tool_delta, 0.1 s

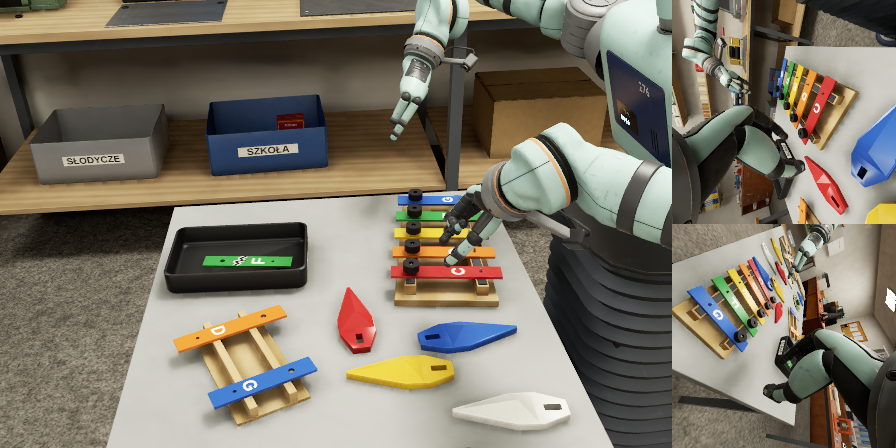R 82 467 1058, -39 92 0, -21 -9 -97, 23, tips 12 15 104, 13 64 105, 5 37 62. L 122 482 733, -55 83 0, -1 0 -100, 23, tips 13 -15 105, 12 -64 105, 5 -37 62. Camera 1395, -2 52 86, 100 4 0

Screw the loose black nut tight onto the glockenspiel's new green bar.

R478463491491487470500t500500500i500500500m500500500 L480541485497498496501t500500500i500500500m500500500
